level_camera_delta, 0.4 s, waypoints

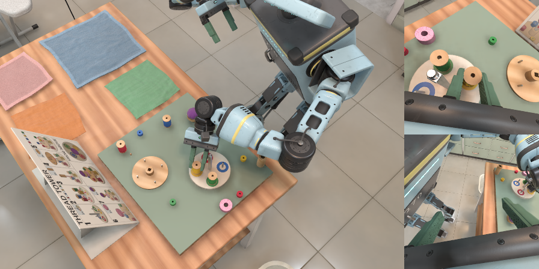R 85 928 963, 50 64 -58, -55 -28 -79, 110. L -13 1123 541, -18 73 -66, -96 0 27, 28. Base. Camera 1202, 0 86 51, 100 0 0

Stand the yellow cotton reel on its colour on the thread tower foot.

L500507500500500500491
